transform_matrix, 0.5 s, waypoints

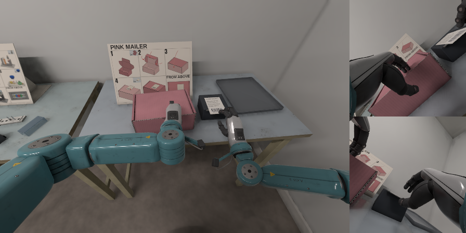R 536 -235 92, 90 4 -44, 44 -13 89, 30, tips 15 24 124, 21 69 125, 4 69 125. L 551 -46 96, 54 -4 -84, -84 5 -55, 53, tips 15 -13 124, 21 -80 125, 4 -82 126. Base. Head -6 46. Camera 178 -8 491, 69 -7 -72, -10 -99 0
right matrix: 0.020 0.439 0.898 0.536 0.990 -0.134 0.043 -0.235 0.140 0.889 -0.437 0.092; gripper: 0.030; thumb: 0.015 0.024 0.124; index: 0.021 0.069 0.125; middle: 0.004 0.069 0.125
left matrix: -0.064 -0.836 0.544 0.551 -0.998 0.052 -0.038 -0.046 0.003 -0.545 -0.838 0.096; gripper: 0.053; thumb: 0.015 -0.013 0.124; index: 0.021 -0.080 0.125; middle: 0.004 -0.082 0.126
base: 0.000 0.000 0.000
head: -0.101 0.799

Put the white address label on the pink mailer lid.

right matrix: 0.020 0.429 0.903 0.552 1.000 -0.009 -0.018 -0.243 0.000 0.903 -0.429 0.078; thumb: 0.015 0.023 0.125; index: 0.021 0.069 0.126
left matrix: -0.064 -0.833 0.550 0.551 -0.998 0.052 -0.038 -0.046 0.003 -0.551 -0.834 0.136; index: 0.021 -0.081 0.125; middle: 0.004 -0.080 0.125
